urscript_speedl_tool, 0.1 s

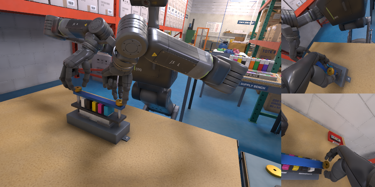R -213 213 551, 0 100 0, -74 0 -67, 33, tips 8 22 124, 25 68 125, 6 72 126, -10 40 59, -22 41 54. L -46 212 464, 0 100 0, 42 0 -91, 33, tips 20 -24 124, 24 -72 125, 6 -70 125, -10 -41 59, -21 -40 54. Base. Camera 1161, 3 38 93, 100 -9 0

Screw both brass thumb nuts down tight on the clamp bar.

speedl(in_tool([-0.147, 0.011, -0.054, 0.00, 0.00, -0.66]), a=5) # right
rq_move(153) # right
set_thumb([0.012, -0.049, -0.001]) # right
set_index([-0.005, 0.043, 0.001]) # right
set_middle([0.000, 0.049, -0.005]) # right
set_ring([0.000, -0.011, 0.015]) # right
set_little([0.004, -0.010, 0.012]) # right
speedl(in_tool([0.084, 0.069, -0.042, -0.01, 0.02, -1.17]), a=5) # left
rq_move(147) # left
set_thumb([-0.004, 0.048, 0.000]) # left
set_index([0.000, -0.039, 0.000]) # left
set_middle([-0.002, -0.042, 0.000]) # left
set_ring([0.000, 0.002, 0.022]) # left
set_little([-0.002, -0.004, 0.014]) # left
set_base([0.000, 0.000, 0.00])
